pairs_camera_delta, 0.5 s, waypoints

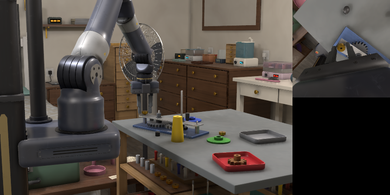R -6 53 1743, 1 99 16, 99 -3 14, 33. Base. Camera 389, -1 -99 -16

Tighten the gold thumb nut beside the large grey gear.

position x=+0 y=+0 z=-1 rotation rx=-0.5 ry=-63.6 rz=-10.3
